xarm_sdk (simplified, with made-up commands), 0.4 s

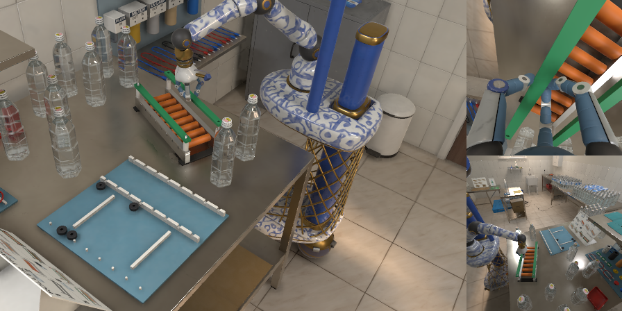R 315 470 133, -7 -13 -99, 36 92 -14, 16, tips 0 -25 147, 9 8 142, -7 8 142. Base. Camera -641 1681 1200, 39 -64 -66, -81 -58 9
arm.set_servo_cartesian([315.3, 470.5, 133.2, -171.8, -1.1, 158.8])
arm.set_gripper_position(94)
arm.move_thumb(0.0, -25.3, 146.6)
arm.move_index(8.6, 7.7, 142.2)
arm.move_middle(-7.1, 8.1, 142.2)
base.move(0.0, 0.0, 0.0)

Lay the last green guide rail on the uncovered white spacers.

arm.set_servo_cartesian([315.7, 471.9, 127.1, -171.8, -1.1, 158.8])
arm.set_gripper_position(4)
arm.move_thumb(0.0, 4.6, 129.7)
arm.move_index(8.4, -8.7, 137.7)
arm.move_middle(-6.8, -10.0, 136.9)
